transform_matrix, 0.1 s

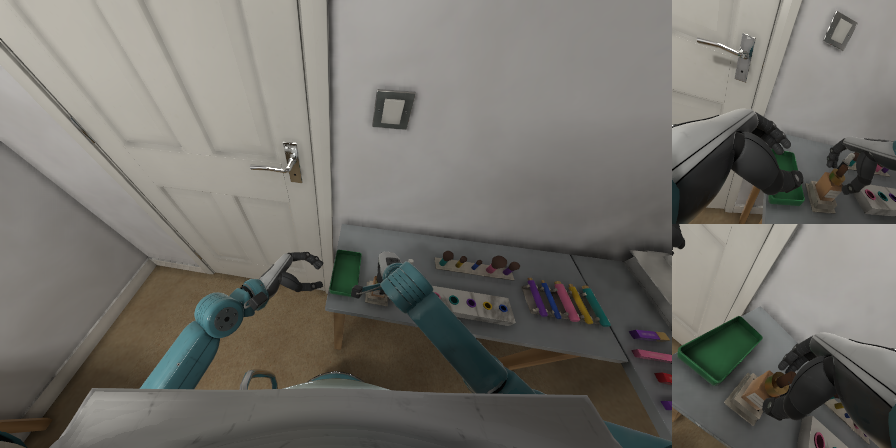R 385 -123 102, -1 0 -100, 99 -15 -1, 48, tips 15 16 124, 21 78 125, 4 79 125. L 367 49 172, 8 -88 -47, -100 -9 0, 38, tips 15 -21 124, 21 -73 125, 4 -74 125. Base. Camera 119 1 677, 63 1 -78, 1 -100 0
right matrix: 0.146 0.989 -0.007 0.385 0.989 -0.146 -0.004 -0.123 -0.005 -0.007 -1.000 0.102; gripper: 0.048; thumb: 0.015 0.016 0.124; index: 0.021 0.078 0.125; middle: 0.004 0.079 0.125
left matrix: 0.046 -0.996 0.082 0.367 -0.468 -0.094 -0.879 0.049 0.882 0.002 -0.470 0.172; gripper: 0.038; thumb: 0.015 -0.021 0.124; index: 0.021 -0.073 0.125; middle: 0.004 -0.074 0.125
base: 0.000 0.000 0.000

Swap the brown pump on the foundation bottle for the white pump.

right matrix: 0.146 0.989 -0.006 0.386 0.989 -0.146 -0.003 -0.123 -0.004 -0.005 -1.000 0.102; gripper: 0.042; thumb: 0.015 0.020 0.124; index: 0.021 0.073 0.125; middle: 0.004 0.074 0.125
left matrix: 0.046 -0.996 0.082 0.367 -0.468 -0.094 -0.879 0.049 0.882 0.002 -0.471 0.172; thumb: 0.015 -0.020 0.124; index: 0.021 -0.074 0.125; middle: 0.004 -0.073 0.125
